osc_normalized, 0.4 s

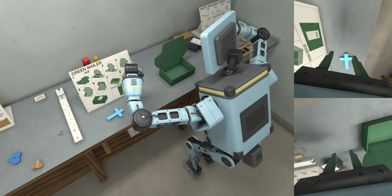R 476 -245 185, 30 0 -96, 1 100 0, 40. L 476 476 135, 6 12 -99, -97 24 -3, 58. Base. Camera -228 816 1053, 51 -35 -78, -57 -82 0

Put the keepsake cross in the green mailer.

[0.000, 0.000, 0.000, 0.000, 0.000, 0.000, 0.27, -0.082, 0.536, -0.202, -0.047, 0.039, 0.458, -0.05, 0.000, 0.000, 0.000]
